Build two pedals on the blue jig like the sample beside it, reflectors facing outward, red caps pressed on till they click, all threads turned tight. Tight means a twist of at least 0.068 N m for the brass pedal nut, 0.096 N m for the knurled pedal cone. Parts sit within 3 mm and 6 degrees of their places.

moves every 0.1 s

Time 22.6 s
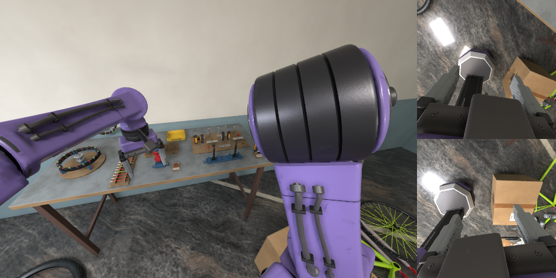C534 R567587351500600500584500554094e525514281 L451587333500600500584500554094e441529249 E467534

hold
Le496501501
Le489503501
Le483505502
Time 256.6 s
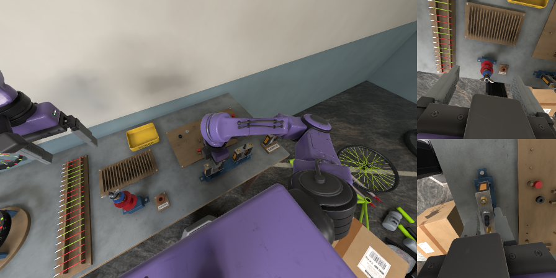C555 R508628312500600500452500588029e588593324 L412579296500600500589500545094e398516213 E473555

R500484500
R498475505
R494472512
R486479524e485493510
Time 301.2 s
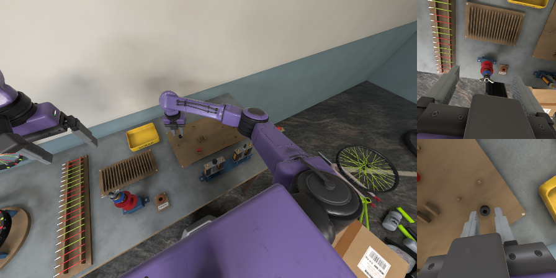C555 R462647363500600500400500501030e540592332 L412580296500600500589500545094e398516214 E473555

R501503500
R502509502500501500500
R503515503500502500500
R503517502
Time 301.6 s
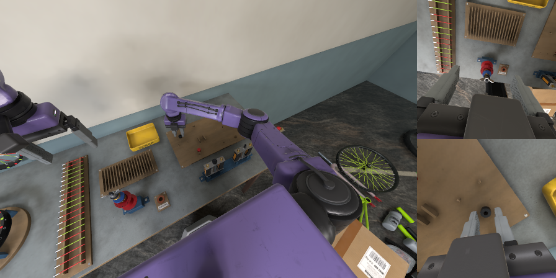C555 R463649363500600500400500502030e541593332 L412580296500600500589500545094e398516214 E473555

R501515501
hold
R500505500
hold
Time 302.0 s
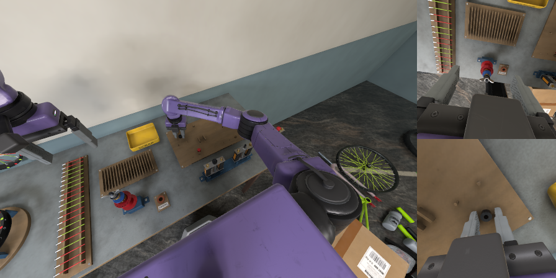C555 R463653363500600500400500503030e541594331 L412580296500600500589500545094e398516213 E473555

hold
hold
R500500500500500500481
hold
hold
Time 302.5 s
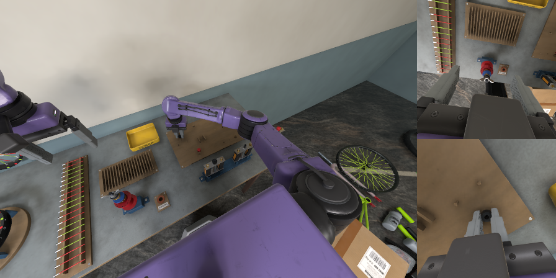C555 R463653363500600500400500503019e541594331 L412580296500600500589500545094e398516213 E473555

hold
R500499500
R502491499e503500500
R506481498500499500500e508495503
R519471492500490500500e524493506
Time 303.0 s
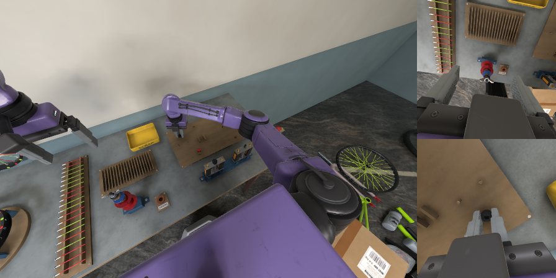C555 R464650363500600500400500502019e542594331 L412580296500600500589500545094e399516213 E473555

R534465485500479500500e541489508
R549464479500468500500e556491506
R559467474499463499500e564493501
R565470472499460499500
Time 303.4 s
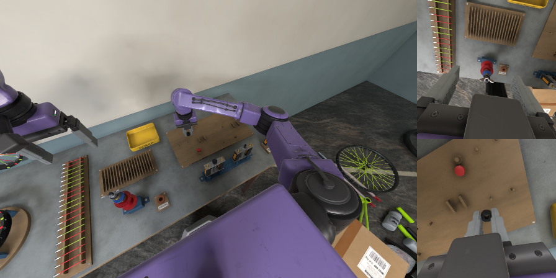C555 R479639357499600501405499470019e557591333 L412580296500600500589500545094e398516213 E473555

R567472470499459499500
R568473470499458499500
R568474470499458499500
R568474470499458499500e565486476
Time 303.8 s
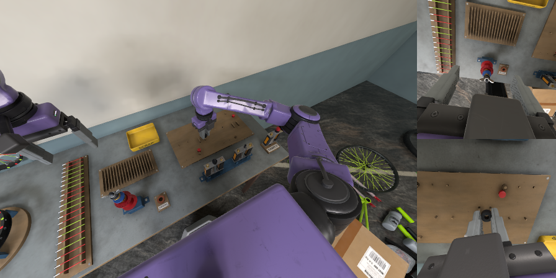C555 R500631347499600501428500431019e579587330 L412580296500600500589500545094e398516214 E473555

R568473470499458499500e564485470
R568473469500458499500
R567473470500459499500
R567475470500459499500
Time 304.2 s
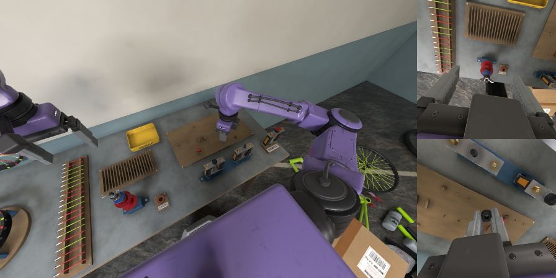C555 R521622338499600501465501406019e600582319 L412580296500600500589500545094e398516213 E473555

R565477471499460498500
R556485474499465498500
R543494480499473499500
R527503487499482500500
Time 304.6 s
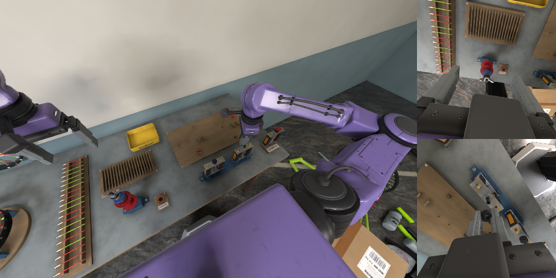C555 R537618331500600501498501400019e615571303 L412580296500600500589500545094e398516214 E473555

R515508493
R506507497
hold
hold
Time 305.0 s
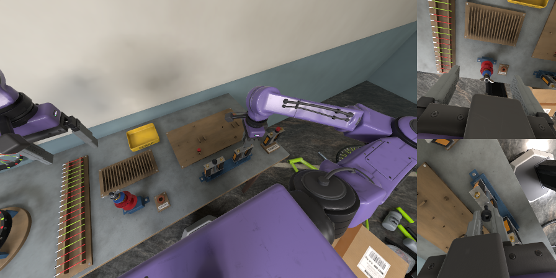C555 R541620329500600500507500400019e618569297 L412580296500600500589500545094e398516213 E473555

R500501500
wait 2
R500501500
R501503500
R501505500
